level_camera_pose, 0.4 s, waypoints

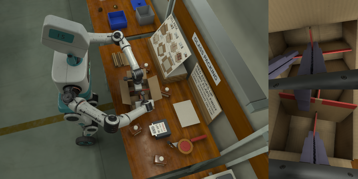R 123 1534 731, -10 83 55, 99 0 17, 2. L 83 1498 789, 0 100 0, -17 0 99, 2. Base. Camera 2454, 4 88 47, 100 -5 0
R531884433490583555599500517002 L521875447500600500483500599002 B500500500

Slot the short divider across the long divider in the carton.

R531884433490582556598500517000 L521885447500600500483500599000
